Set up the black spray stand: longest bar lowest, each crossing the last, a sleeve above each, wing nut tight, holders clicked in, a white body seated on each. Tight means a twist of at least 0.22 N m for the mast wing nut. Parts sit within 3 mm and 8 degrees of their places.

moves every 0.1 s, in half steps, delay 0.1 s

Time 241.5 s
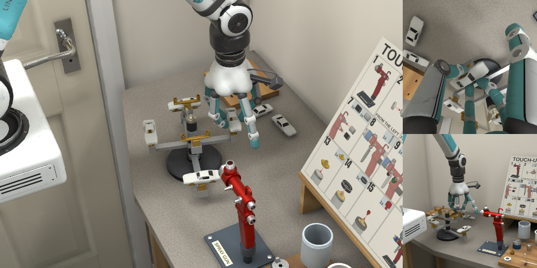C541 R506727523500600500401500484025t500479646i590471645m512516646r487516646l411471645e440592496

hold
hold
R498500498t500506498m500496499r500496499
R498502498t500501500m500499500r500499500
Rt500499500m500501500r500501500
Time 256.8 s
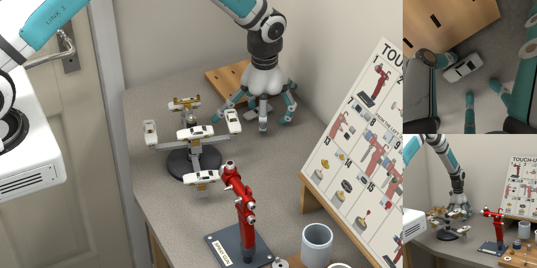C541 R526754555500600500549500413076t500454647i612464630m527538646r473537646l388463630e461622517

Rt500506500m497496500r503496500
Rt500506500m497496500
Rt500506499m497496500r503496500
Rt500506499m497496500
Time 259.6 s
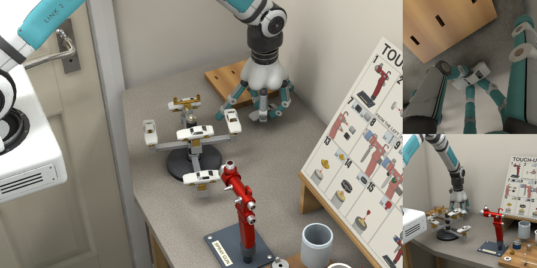C541 R526747555500600500549500413027t500481646i600467640m513519646r487520645l402468641e458616515

R481404489500506500500i499500500l502501501
R452410473500512500500l505502503
R428422460500516502500i499501501m498492496
R413436453500520502500i495502503l504501502
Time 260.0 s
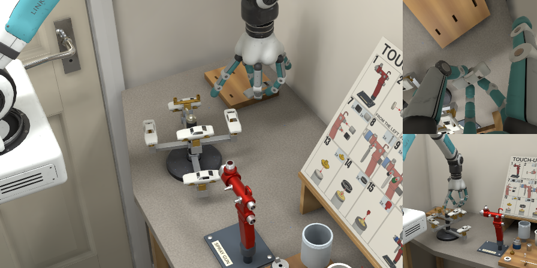C541 R519727552501600500544500410027t500481646i599468640m513519646r486520646l404469642e447600508

R409446449500524502500i496502502m498492497l503501501
R407448447500524502500i499500500
R407448447498524502500i499500501l503501501
R409450449498522502500i496501502l503501501
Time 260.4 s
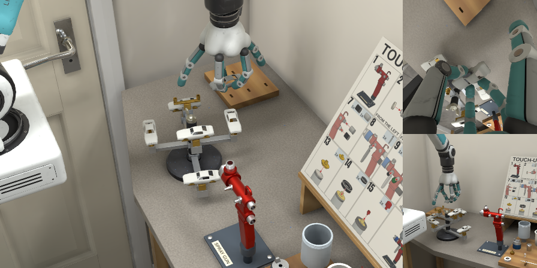C541 R499715541500600501528501404027t500481646i595469642m513519646r486520646l408470644e429586498

R417456453500518502500i497501501
R432464460500512502500i500500499
R450476471498508502500i499500500
R471492484i497501501r501493498
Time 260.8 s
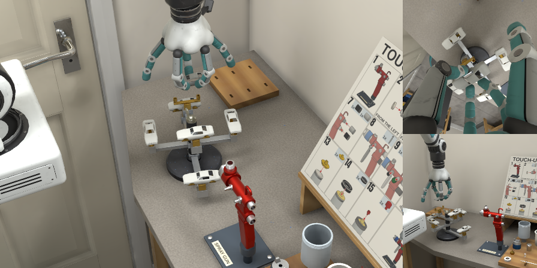C541 R482706532500600501516500401027t500481646i593470643m513519646r486520646l411471645e414580489

R487500491500502500500
hold
hold
hold
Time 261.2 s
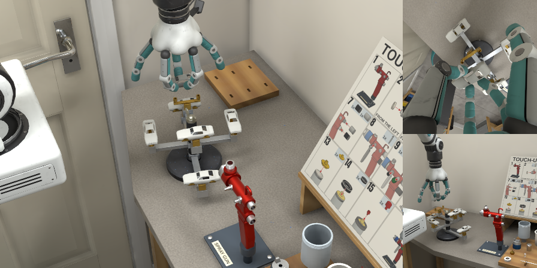C541 R480706531500600500515500401027t500481646i589471645m513519646r486519646l411471645e413580488

R504510508500500502500
R511520515
R513528517
R509530512
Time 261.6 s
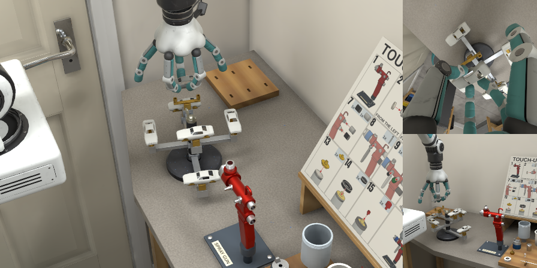C541 R482710534499600500515500401027t500481646i589471645m513519646r486519646l411471645e417581491

R504528506500500500500
R500526500m499492497r502494497
R500522496
R498516496
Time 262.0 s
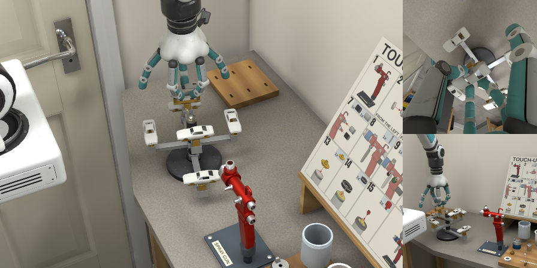C541 R482717535499600500515500401027t500481646i589471645m513518646r486519646l411471645e422583494

R498510496
R498506498
R500504498
R500504496
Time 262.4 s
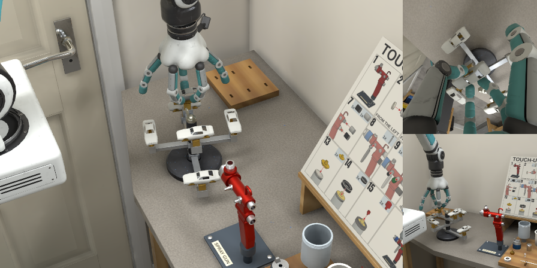C541 R482719535499600500515500401027t500481646i589471645m513518646r486519646l411471645e423584495

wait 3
R500498498r500494498
hold
R500498498
hold
R500498498
hold
R498498498
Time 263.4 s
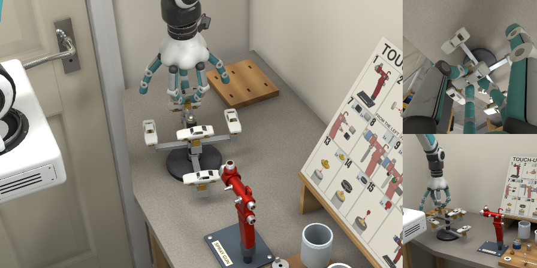C541 R482718535499600500515500401027t500481646i589471645m513518646r486519646l411471645e423584495

hold
R498498496
R498498494
hold
R500500494
R502500496
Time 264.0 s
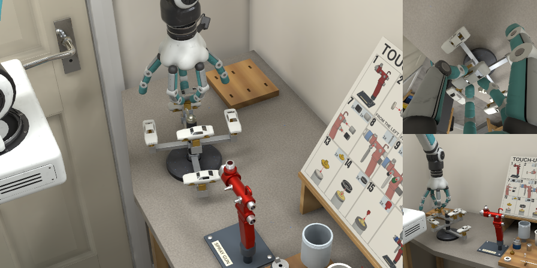C541 R482719534499600500515500401027t500481646i589471645m513518646r486519646l411471645e423583495

hold
R500498500
hold
R500500498
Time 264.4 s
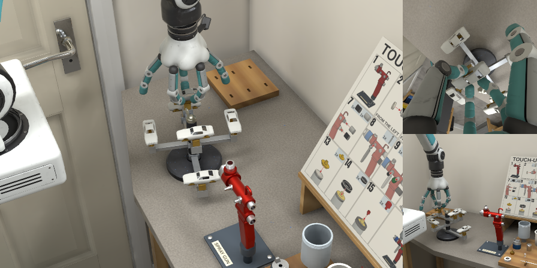C541 R482719535499600500515500401027t500481646i589471645m513518646r486519646l411471645e423584495

R498502498
hold
Rm500492497r500494498
hold
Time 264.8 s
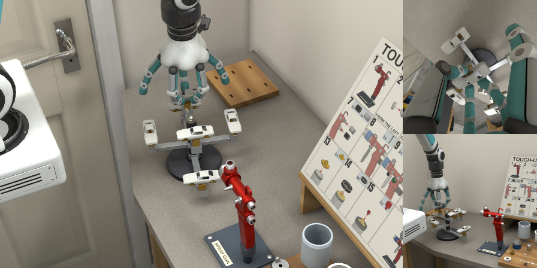C541 R482719535499600500515500401027t500481646i589471645m513518646r486519646l411471645e423584495

hold
R500502496t500505498m500496499r500497499
R500504496t500501500m500500501r501500500
Rt500499500m500501500r500501500
Rm501501500r499501500
Rt500499499
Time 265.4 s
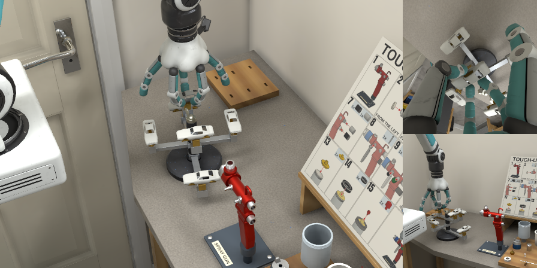C541 R482720535499600500515500401030t500479647i589471645m513520646r486520646l411471645e424584495

R498498498t500498500i502500499m501501500r498501500l498499499
R498488498t500494500i503499499m503504500r496504500l497499499
R498474496t500489500i513496493m505507500r494507500l487496493
R494454494t500489500i516495490m507508500r494509501l484495490
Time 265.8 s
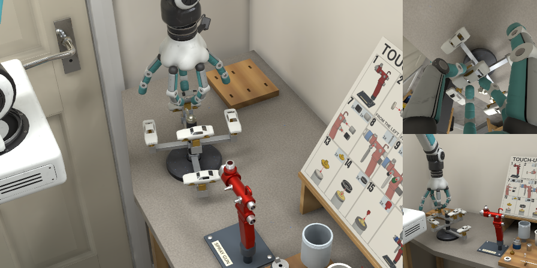C541 R482717535499600500515500401040t500473646i594470643m516523646r482524646l406470643e422583494

R485438489t500492500i514495490m505505500r496506501l485495490
R465428476i511496491l489496492
R444428463500500500500r500500501l492497494
R440438459i505499496m500501500r501499500
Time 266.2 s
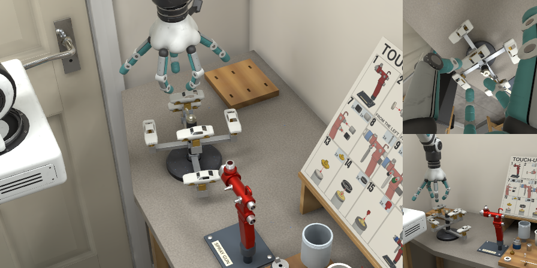C541 R475703530500600500515500401054t500465646i610464632m521528646r479529647l389464631e407578485

R448452465500500500500i503499498
R465468476l498500498
R479482485
R492492492l497499497
